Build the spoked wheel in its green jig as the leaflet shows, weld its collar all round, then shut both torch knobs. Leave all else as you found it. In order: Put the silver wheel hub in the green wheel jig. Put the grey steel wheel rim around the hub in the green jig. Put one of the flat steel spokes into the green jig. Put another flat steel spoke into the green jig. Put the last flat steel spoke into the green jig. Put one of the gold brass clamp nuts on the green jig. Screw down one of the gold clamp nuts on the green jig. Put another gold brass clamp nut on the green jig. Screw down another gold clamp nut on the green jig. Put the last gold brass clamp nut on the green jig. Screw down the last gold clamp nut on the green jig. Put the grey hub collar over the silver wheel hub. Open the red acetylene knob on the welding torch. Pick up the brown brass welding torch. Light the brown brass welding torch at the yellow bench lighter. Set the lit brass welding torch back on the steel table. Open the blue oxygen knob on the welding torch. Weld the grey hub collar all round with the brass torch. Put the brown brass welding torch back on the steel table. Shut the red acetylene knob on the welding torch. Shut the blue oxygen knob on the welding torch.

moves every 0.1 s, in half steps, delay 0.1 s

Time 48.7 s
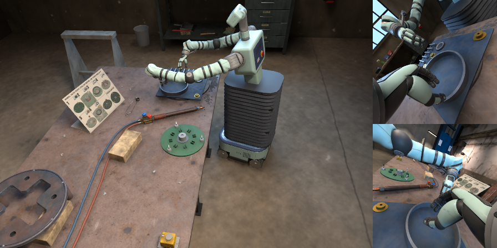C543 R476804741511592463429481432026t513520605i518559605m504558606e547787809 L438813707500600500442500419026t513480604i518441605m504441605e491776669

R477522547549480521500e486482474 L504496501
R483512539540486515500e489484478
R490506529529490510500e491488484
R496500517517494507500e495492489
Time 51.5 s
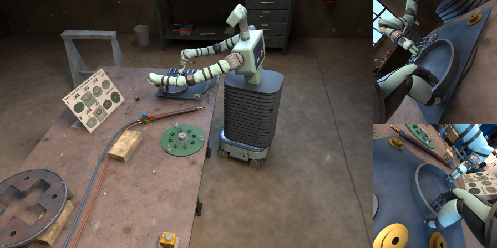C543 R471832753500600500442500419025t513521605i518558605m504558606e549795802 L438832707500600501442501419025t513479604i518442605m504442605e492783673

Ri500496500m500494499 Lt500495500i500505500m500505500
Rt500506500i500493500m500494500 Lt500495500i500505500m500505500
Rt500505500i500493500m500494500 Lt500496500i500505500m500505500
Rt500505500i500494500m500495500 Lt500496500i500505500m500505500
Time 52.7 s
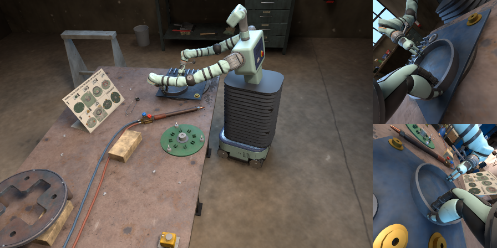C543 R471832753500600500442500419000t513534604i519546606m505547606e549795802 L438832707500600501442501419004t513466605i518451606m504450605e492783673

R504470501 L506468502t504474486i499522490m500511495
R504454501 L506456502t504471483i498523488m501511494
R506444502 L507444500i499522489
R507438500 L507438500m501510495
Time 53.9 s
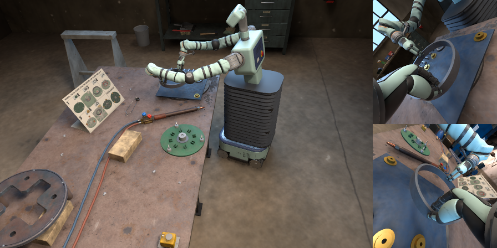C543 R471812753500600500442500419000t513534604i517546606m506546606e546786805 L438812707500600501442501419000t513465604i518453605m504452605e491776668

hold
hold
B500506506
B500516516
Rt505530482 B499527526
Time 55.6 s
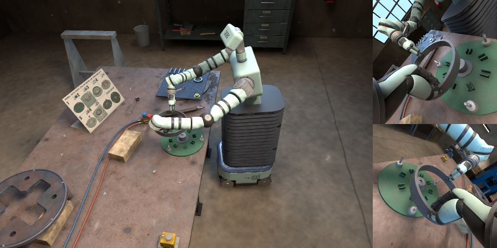C543 R460812615500600500486500401000t513534604i517546606m506546606e502786693 L452812559500600501486501401000t513465604i518453605m504452605e519776547

B499519520
B500509508
hold
hold
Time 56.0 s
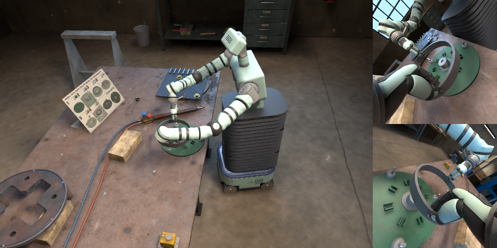C543 R463812601500600500491500400000t513534604i517546606m506546606e501787685 L458812545500600501491501400000t513465604i518453605m504452605e524776539

Rt505530483m498486493
hold
hold
Ri498479489m496485491
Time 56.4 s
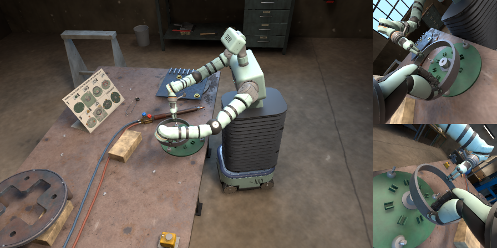C543 R463812601500600500491500400000t514533604i518545605m508546606e501786684 L458812545500600501491501400000t513465604i518453605m504452605e524776539

hold
hold
Rt505531482m499487492
R507492504 L507490504
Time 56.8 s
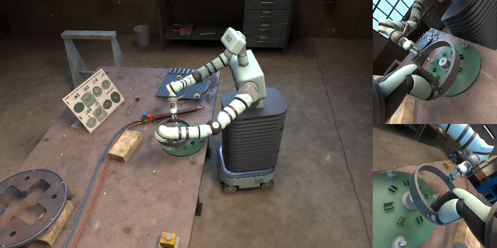C543 R463812602500600500491500400000t514533604i518546606m505546606e501786684 L458812546500600501491501400000t513465604i518453605m504452605e523776539

R518490512500502500500m500489494 L517490511500502500500
R532490524500504500500m503491496e495512533 L528492524
R545494533500506500500e492512550 L535492534499506502500
R553496536500508500500e496516553 L539494539500508500500
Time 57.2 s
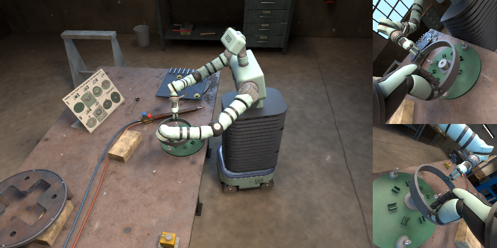C543 R467812605500600500489500401000t514534604i518546606m502546606e500789692 L461812549500600501490500401000t513465604i518453605m504452605e528779535

R548502533500508500500m501488494e502522540 L535500534500508500500
R539512524501506498500e507524529 L527510528500508500500
R526516515501504498500e509518516 L515516517501506498500
R516516508501504498500m502490494e509516508 L508516510503504499500
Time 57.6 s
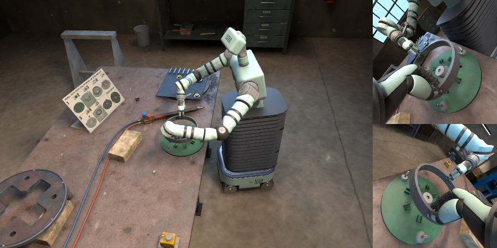C543 R476815610500600500484500401000t514533604i518546606m501546606e502795699 L467815555500600500484500401000t513465604i518453605m504452605e532783533

R509514504e506512502 L505514506
R505512503e504508501 L504510505
Re503504499 L503500502
R503496502 L503494502
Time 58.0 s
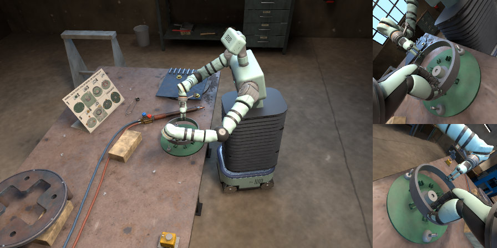C543 R477820611500600500483500402000t514533604i518546606m501546605e503797700 L467819556500600501483501402000t513465604i518453605m504452605e533785534

hold
R503492502
Rt504531483
hold
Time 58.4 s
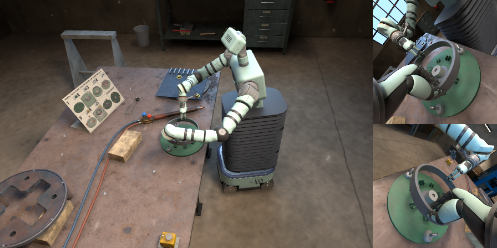C543 R477820611500600500483500402000t514533604i518546606m501546605e503797700 L467820556500600501483501402000t513465604i518453605m504452605e533785534

hold
hold
R503490502
hold
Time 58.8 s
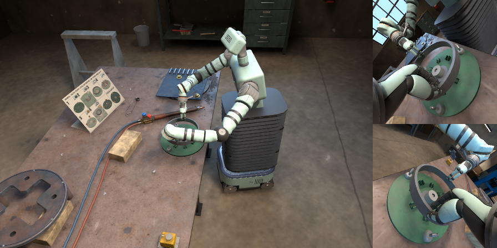C543 R477820611500600500483500402000t513533604i518546606m501546605e503797700 L467820556500600501483501402000t513465604i518453605m504452605e533785534

hold
hold
R504510505 L503510507498500499500
R504528508498500499500 L503528509
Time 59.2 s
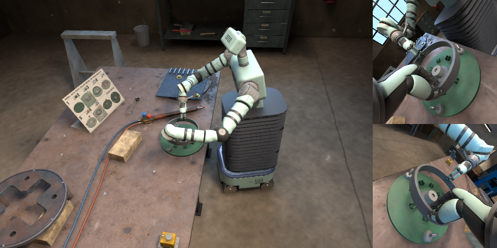C543 R477820611500600500483500402000t513533604i518546606m501546605e503797700 L467820556500600501483501402000t513465604i518453605m504452605e532786534

R503536507 L503534507498500499500
R499534504499500497500 L502532504498500499500
R501532503 L503530502
R503530502 L505528503
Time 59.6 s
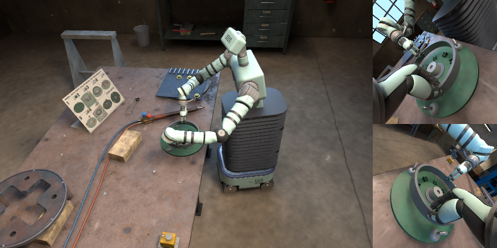C543 R477829611502600500483500402000t513533604i518546606m501546605e506802701 L467829556501600501483501402000t513465604i518453605m504452605e532790537

R505524503t503531483m503489495 L505524503
R505516503 L503516502500500500500
R503506502 L503504502
Lt504473485
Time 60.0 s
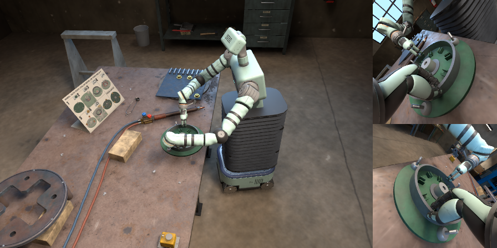C543 R478836612502600500483500402000t514534604i518546606m504546606e508805701 L467835556501600501483501402000t513465604i518453605m504452605e532792538

R501494503i497478488m500488493 L503500502
hold
hold
hold
R502496501t501517493i498489495m501494497 L503502502t502485494i499511496m500505498
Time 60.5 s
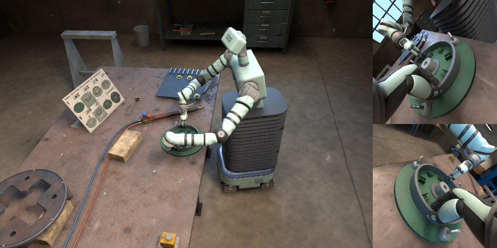C543 R477836612502600500483500402000t514533604i518546606m503546606e508805701 L467835556501600501483501402000t513465604i518453605m504452604e532792538

R502494501t501500500i500499500m501500500 Lt499500500i500501500m500501500
Rt500499500i500501500m500501500 Lt500501500i500499500m500499500
R502492501t500499500i501502500m500502500 L502498501t500501500i500498500m500498500
R502470501t500499499i500502499 L502474501t500501500i500498500m500497500
R502444504t500498500i500503500m500503500 L504442501t500502500i500497500m500497500
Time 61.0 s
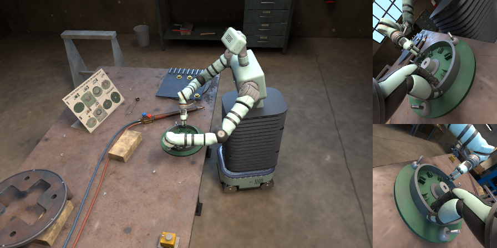C543 R477835611502600500483500402005t514530605i518548606m504548606e507804701 L467835556502600501483501402005t513468604i518451606m504450605e532791538

R502424504499500502500t500492500i500508500m500508500 L511414495t500509500i500494500m500493500
R503412502t499493500i500507500m500507500 L518402488500496500500t500508500m500495500
R504414501501500503500 L535412470500482500500m499498500
R502430501 L554430452500470500500m499500500
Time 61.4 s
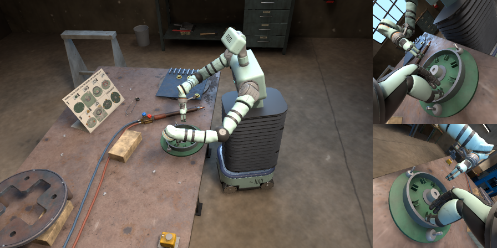C543 R477818611501600499483499402017t513524605i518554605m504555606e501795701 L470817554501600500486500401017t513474604i518445606m504444605e537782529

R502460501 L569452441501464498500
R503484502m500500499 L578470435501462498500
Ri499500500 L584476436500462500500e604480457
L588478441500462500500
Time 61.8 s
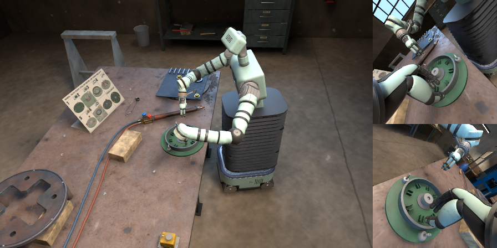C543 R478811611500600500482500402019t513524604i518556605m504555605e500792701 L485808540500600500514500401019t513476604i518444606m503445605e560776517

L590478445501462498500
L592478446501464498500
L594480450501464498500e608492498
L596480454498464499500e604514508
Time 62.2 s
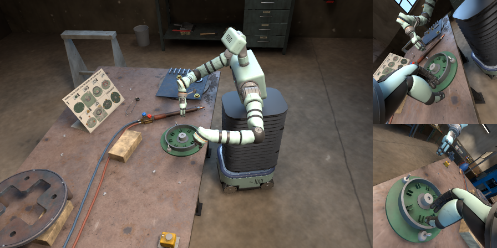C543 R478811612500600500483500402019t513523604i517556605m504555605e500792701 L505803528500600500541500409019t513476604i518444606m503445605e586771514

L597480457498464499500
L593480459499464497500
L584482465499470497500
L570486472499478497500
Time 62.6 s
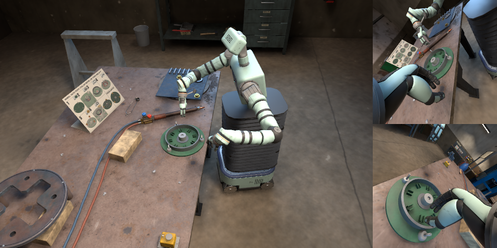C543 R478811612500600500483500402019t513523604i517556605m504555605e500792701 L525800518499600500564500423019t513476604i518444606m503445605e607775518

L542492485
L515496496
hold
hold
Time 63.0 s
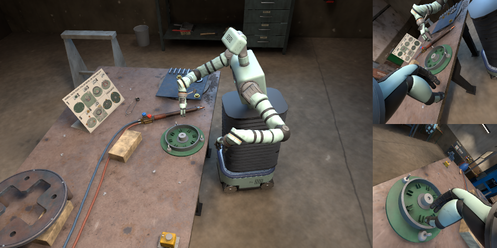C543 R478811612500600500482500402019t513523604i517556605m504555605e500792701 L532798515500600500569500428019t513476604i518444606m503445605e611775520

hold
hold
R503490502499500502500e500488500 L503490502499500502500e501490498
R503474502e498456506 L503476502e507466497
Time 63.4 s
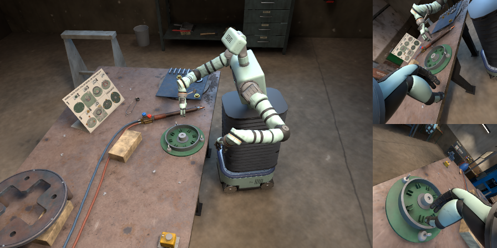C543 R478811611500600500482500402019t513523604i517556605m504555605e500791701 L532798515500600500569500428019t513476604i518444606m503445605e612775520

R503456502e500426510 L505458503e508444496
R503448502e504416508 L505448503e506438495
R503450502e507422504 L503450502e503440495
R501458503e508432503 L500458500e501446496
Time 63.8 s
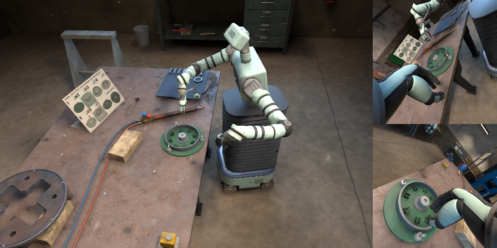C543 R478802611499600500483499402019t513523604i517556605m504555605e500774703 L532789515500600499569500428019t513476604i518444606m503445605e613761519

R498472503e512446501 L499470502e501456496
R498490503e507470500 L499486502
R502500501
L501498503500498500500
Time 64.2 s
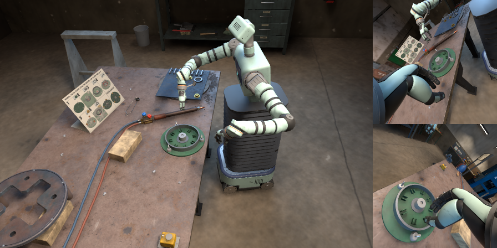C543 R478798612500600500483499402019t513523604i517556605m504555605e502766704 L532785515500600500569500428019t513476604i518444606m503445605e614756518

hold
hold
hold
B500501506
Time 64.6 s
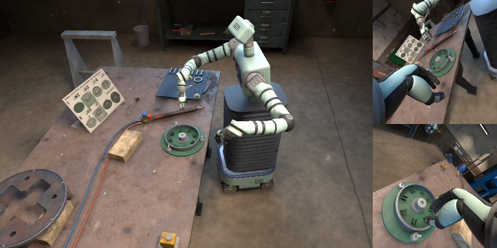C543 R477798611500600499482499402019t513523604i517556605m504555605e502766704 L532785515500600500570499428019t513476604i518444606m503445605e614756518

B499502518
B498503531
B498504543
B498506554
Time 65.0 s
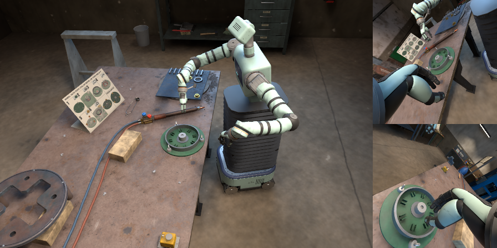C543 R481798602500600499489499401019t513523604i517556605m504555605e498766694 L542785510500600500575499434019t513476604i518444606m503445605e626756519

B497507562
L502496501 B496507568
B496507572
B497507573
